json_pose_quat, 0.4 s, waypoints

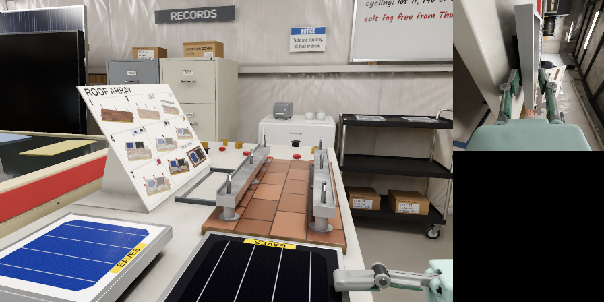R 512 458 918, -10 98 -17, -2 17 99, 37. Base. Camera 178 478 1157, 91 35 -22, 36 -93 0
{"arm": {"position": [0.512, 0.458, 0.918], "rotation": [0.032, 0.037, -0.764, -0.643], "gripper": 0.037}, "base": [0.000, 0.000, 0.000]}

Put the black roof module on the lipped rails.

{"arm": {"position": [0.510, 0.478, 0.918]}}
